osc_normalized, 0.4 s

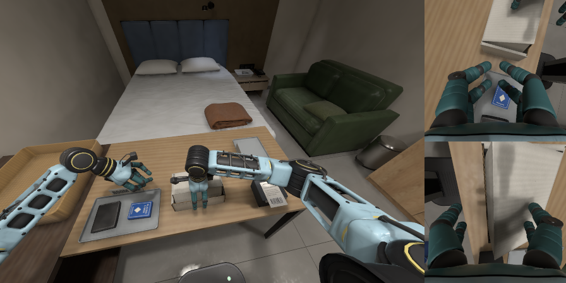R 406 -5 915, 9 6 -99, 100 0 9, 109, tips 19 -62 131, 19 62 131, -19 62 131, -19 -63 131. L 469 193 959, 14 -51 -85, -97 -26 0, 12, tips 19 14 131, 19 -14 131, -19 -14 131, -19 14 131. Base. Camera 134 -13 1458, 70 -13 -70, -18 -98 0

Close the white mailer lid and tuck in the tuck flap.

[-0.172, 0.004, -0.051, -0.002, -0.037, 0.000, -0.94, 0.000, 0.000, 0.000, 0.000, 0.000, 0.000, 0.000, 0.000, 0.000, 0.000, 0.000, 0.000, 0.000, 0.000, 0.000, 0.000, 0.000, 0.000, 0.79, 0.000, 0.000, 0.000, 0.000, 0.000, 0.000, 0.000, 0.000, 0.000, 0.000, 0.000, 0.000, 0.000, 0.000, 0.000]
